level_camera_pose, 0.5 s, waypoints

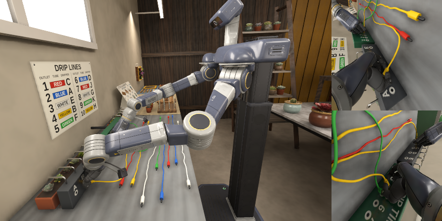R -306 423 799, -63 74 23, 1 31 -95, 4, tips 19 33 106, 19 59 108, 7 45 62, -10 43 56, -22 42 51. L -310 425 477, -58 80 -12, -4 -17 -98, 3, tips 19 -35 106, 18 -60 109, 7 -46 63, -10 -43 56, -22 -42 50. Base. Camera 458, -1 30 95, 100 4 0
R424606450437574523501531405004t500500500i500500500m500500500r500500500l500500500 L422606369442580488496483402003t500500500i500500500m500500500r500500500l500500500 B500500500

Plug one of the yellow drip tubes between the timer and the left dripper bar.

R427606450434571524499531405010t500496500i500506500m500499504r500498503l500499503 L426606370434574488498483402008t499504500i499496499m500501506r500502506l501502505
